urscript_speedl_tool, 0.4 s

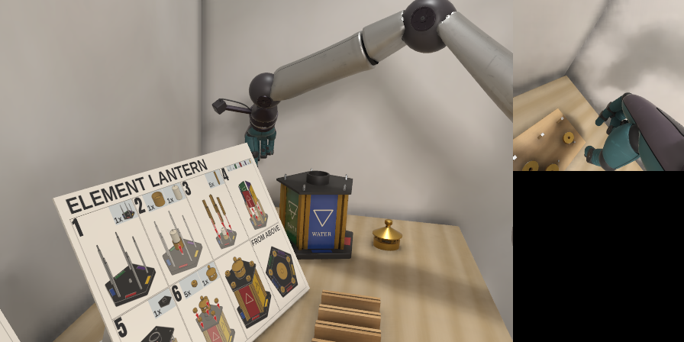R 0 313 1167, 1 100 -1, -10 1 99, 21, tips 15 22 125, 16 73 126, 6 44 74, -10 40 66, -21 39 60. Base. Camera 1255, 1 26 97, 100 -3 0

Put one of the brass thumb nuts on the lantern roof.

speedl(in_tool([0.008, 0.004, 0.127, 0.00, 0.00, -0.02]), a=5)
rq_move(206)
set_thumb([0.000, 0.006, 0.000])
set_index([0.000, -0.001, 0.000])
set_middle([0.000, 0.001, 0.000])
set_ring([0.000, 0.000, 0.000])
set_little([-0.001, 0.003, 0.000])
set_base([0.000, 0.000, 0.000])
